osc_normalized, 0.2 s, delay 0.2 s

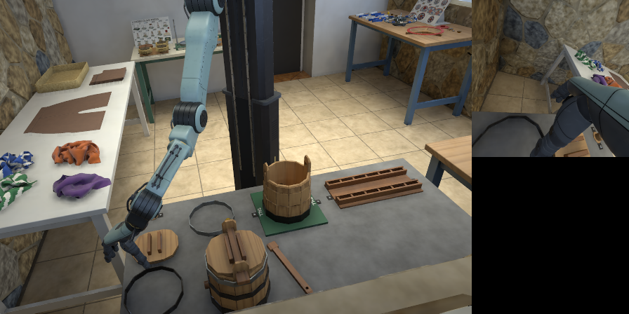R 678 154 118, 3 5 -100, 42 -90 -4, 115, tips 19 -13 147, 27 126 149, 5 126 150, -16 126 146. Base. Camera 886 909 935, -58 -60 -56, -68 73 -8

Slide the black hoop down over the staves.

[0.000, 0.000, 0.000, 0.000, 0.000, 0.000, -1.00, 0.000, 0.000, 0.000, 0.000, 0.000, 0.000, 0.000, 0.000, 0.000, 0.000, 0.000, 0.000, 0.052, 0.000, -0.012]
